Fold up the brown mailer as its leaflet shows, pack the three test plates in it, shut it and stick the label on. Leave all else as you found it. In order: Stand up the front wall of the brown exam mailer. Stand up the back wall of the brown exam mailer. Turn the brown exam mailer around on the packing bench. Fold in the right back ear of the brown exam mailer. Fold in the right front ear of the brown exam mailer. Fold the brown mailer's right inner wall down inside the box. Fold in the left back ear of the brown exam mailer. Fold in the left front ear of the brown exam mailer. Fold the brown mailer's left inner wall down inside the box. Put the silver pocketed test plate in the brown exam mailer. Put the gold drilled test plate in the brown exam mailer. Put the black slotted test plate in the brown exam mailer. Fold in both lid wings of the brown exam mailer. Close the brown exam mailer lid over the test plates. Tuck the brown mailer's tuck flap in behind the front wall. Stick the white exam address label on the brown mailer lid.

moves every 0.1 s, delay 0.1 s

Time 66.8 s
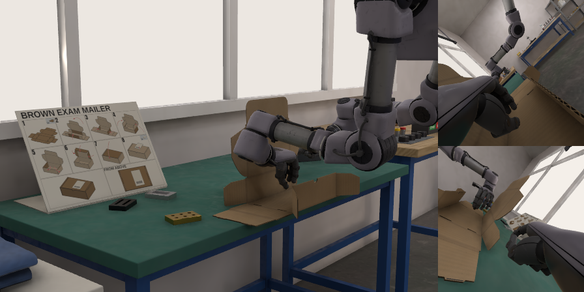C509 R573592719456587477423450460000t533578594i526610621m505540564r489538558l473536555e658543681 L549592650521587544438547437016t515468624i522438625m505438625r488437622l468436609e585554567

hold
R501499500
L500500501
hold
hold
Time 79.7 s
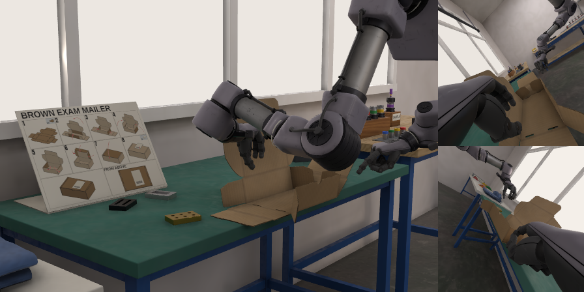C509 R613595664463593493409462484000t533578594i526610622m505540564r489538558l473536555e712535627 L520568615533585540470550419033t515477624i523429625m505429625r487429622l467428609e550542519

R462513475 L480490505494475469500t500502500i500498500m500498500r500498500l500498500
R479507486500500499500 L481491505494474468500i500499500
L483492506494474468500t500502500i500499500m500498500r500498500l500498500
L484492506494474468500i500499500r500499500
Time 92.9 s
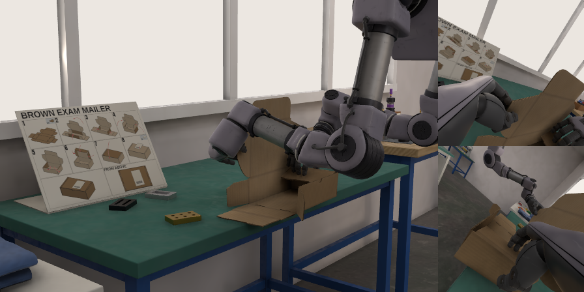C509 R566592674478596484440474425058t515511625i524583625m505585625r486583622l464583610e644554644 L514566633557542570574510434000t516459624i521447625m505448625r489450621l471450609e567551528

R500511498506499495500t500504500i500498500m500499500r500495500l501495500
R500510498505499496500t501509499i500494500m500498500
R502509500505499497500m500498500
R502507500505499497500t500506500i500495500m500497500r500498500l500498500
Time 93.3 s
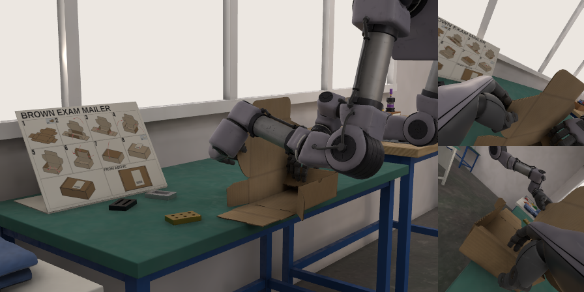C509 R566596674483598490440482422049t516517624i524581626m505583625r486578622l465579610e640554641 L514566633557542570574510434000t516459624i521447625m505448625r489450621l471450609e567551528

R502506501505499497500t500504500i500495500m500496500r500497500l501497500
R501506500504499497500t500504500i500495500r500496500l501497500
R502505501504499498500t500504500i500494500m500496500r500496500l501496500
R502504501504499498500t500504500i500494500m500497500r500496500
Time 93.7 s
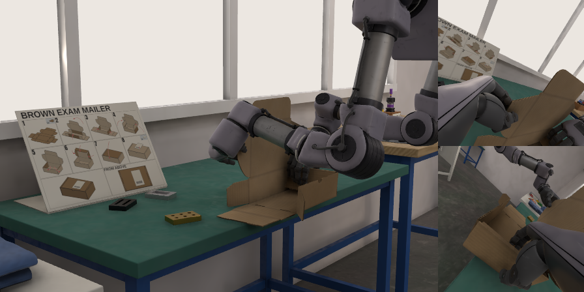C509 R567598674487599496440489421040t516522624i523577626m505579625r487574622l466575610e638553638 L514566633557542570574510434000t516459624i521447625m505448625r489450621l471450609e567551528

R502504501503499498500t500504499i500494499m500497500r500496500l501497500
R502503501502499498500t500504499i500494499m500496500r500496500l501497500
R502502501r500497500l501497500
Rt500503500i500495500m500497500r500499500l501497500
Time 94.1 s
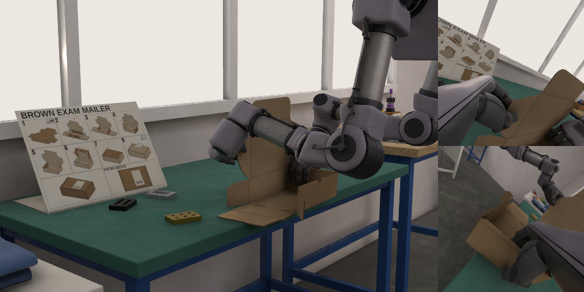C509 R567599675489599499441493420031t516527623i523573625m505574625r487570622l467571610e637553638 L514566633557542570574510434000t516459624i521447625m505448625r489450621l471450609e567551528

Rt500504500i500495500m500498500r500498500
Rt500505499i499494499m500497499l500498500
Rt500506499i499493499m500496500l501497500
R501502500501500500500t500507499i499492499m500496500r500498499
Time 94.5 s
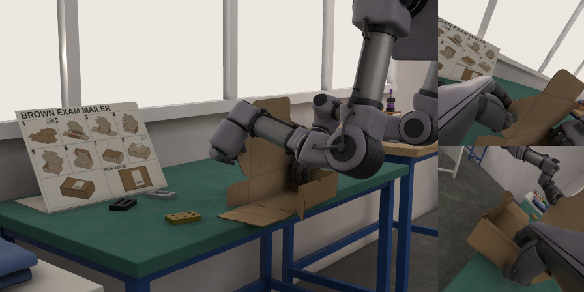C509 R567599675489599499441493420024t516531623i523570625m505571625r487569622l468568610e637553638 L514566633557542570574510434000t516459624i521447625m505448625r489450621l471450609e567551528

R499506499502500499500t501508498m500497500r500498499
R498509498503500498500t501508498i499492499m500497499l500498500 Li498521489r500503499
R499508498t501507499i500494499l500498500
Rt501514496i499491498m500497499
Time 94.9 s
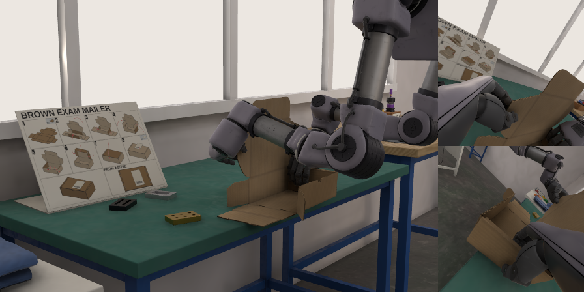C509 R566600675490600502441496419023t516530624i522568625m505568624r487567621l468565610e635553636 L514566633557542570574510434000t516459624i521447625m505448625r489449621l471450609e567550528

Rt501516495i499490498
Rt501517495m500497500l500499500
Rt501518494i499489497
Rt502519494i499488497m500496500r500499500
Rt502520493m500496499
Rt502521493i499487497
Rt502522492m500495499r500499500
Rt502523492i499486497r500498500
Rt502524491i499486496
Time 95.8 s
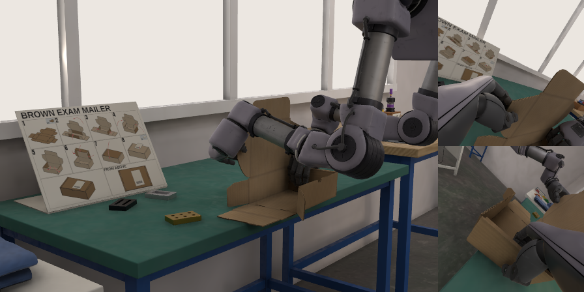C509 R566600675490600502441496419022t515531623i522568625m505568625r487567621l468564610e635553636 L514566633557542570574510434000t516459624i521447625m505448624r489449621l471450609e567551528

Rt503525490i499485495
Rt503526490r500498500
R501504499499500500500t503527489m500495498r500498500
R502504500497500502500t503528489i499485496r500497499
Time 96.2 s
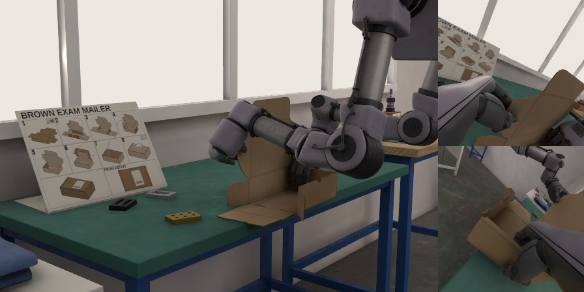C509 R567600675490599502441496419021t515531623i522567625m505567624r488566621l468564610e636553637 L514566633557542570574510434000t516459624i521447625m505448624r489449621l471450609e567551528

R502504501495500503500t503528488i499484495m500494498
R503503502494500504500t504529487i499483495
R503502502494500504500
R503501502495500504500t504528487i499481494m500492498r500496499l500499499
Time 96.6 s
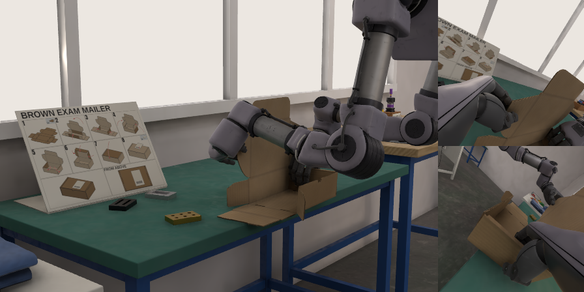C509 R567600676484599494442485420015t515536622i522566625m505566624r488566621l468564610e640553641 L514566633557542570574510434000t516459624i521447625m505448624r489449621l471450609e567551528

R503501500500500506500t504529487i498480493m500491497r500496499l500496499
R503502498507500510500
R503502497511500513500t504528487i499482494m500493498r500496499l500497500 Lt502468483
R501502496513501514500t504526487i499485495m500494499r500498500l500499500
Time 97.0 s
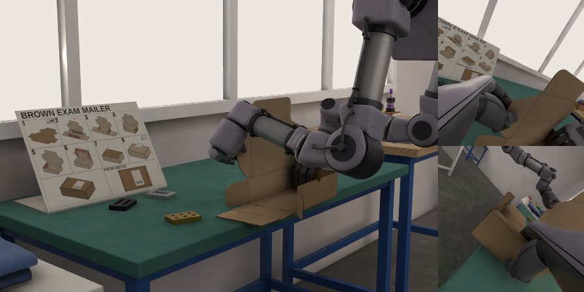C509 R568601677473596501444485419004t516541621i522560623m505561623r488562620l469562609e646555639 L514566633557542570574510434000t515459624i521447625m505448624r489449621l471450609e566550528

R501502497513501515500l500499500
R501502496513501515500i499483494m500493498r500498500l500498500
R501502496513501515500i499484494l500498500
R501501497512501515500m500493497
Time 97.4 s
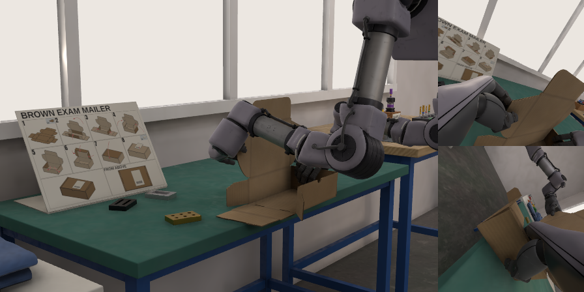C509 R568601677454587518445489417003t516541621i522559624m505560624r488561621l469561609e654555630 L514566633557542570574510434000t515459624i521447625m505448624r489449621l471450609e566550528

R501501498509500511500r500498500l500497499
R500501498
hold
Rr500497499l499499500
